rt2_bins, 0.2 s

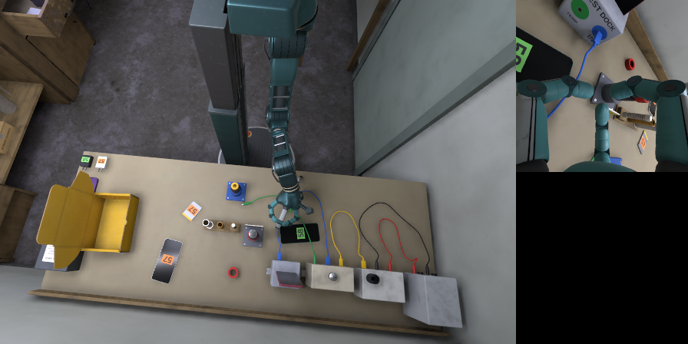R 133 -486 89, -24 -80 -55, -92 0 40, 24, tips 0 -20 136, 17 10 136, -17 10 136. Base. Camera 55 -591 1072, -2 30 -95, 99 11 1

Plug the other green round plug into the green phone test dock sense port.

0 119 141 128 141 124 103 215 128 128 128 128 128 128 128 128 128 128 128 128
